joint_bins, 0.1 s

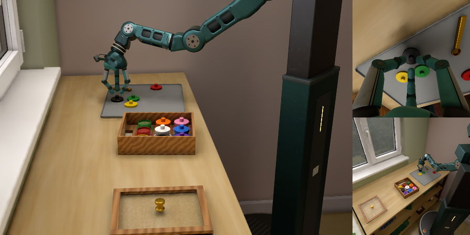R joints -27 46 56 30 -74 131, 571 312 51, 0 0 -100, -27 -96 0, 26, tips 0 -22 152, 18 11 152, -18 11 152. Torso joints 704. Base. Camera -879 1620 710, 61 -70 -37, -76 -65 0

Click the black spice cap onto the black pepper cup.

128 128 123 129 132 126 44 128 128 128 128 128 128 128 128 128 128 128 128 128
